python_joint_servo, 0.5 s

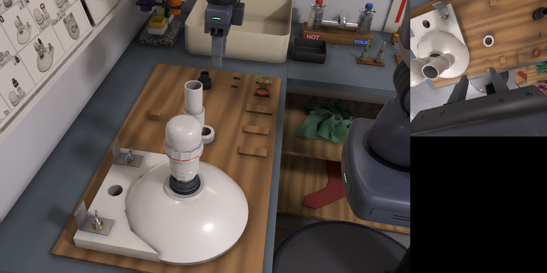R joints -2 22 81 0 77 1, 492 12 1065, 1 0 -100, 2 -100 0, 48. Torso joints 490. Base. Camera 369 777 1494, 14 -75 -65, -98 -21 2
arm.servo_j([-0.027, 0.386, 1.412, 0.002, 1.336, 0.009])
arm.gripper.move(0.048)
torso.move(0.490)
base.move(0.000, 0.000, 0.000)

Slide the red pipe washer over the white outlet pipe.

arm.servo_j([0.234, 0.393, 1.590, 0.001, 1.156, -0.250])
arm.gripper.move(0.052)
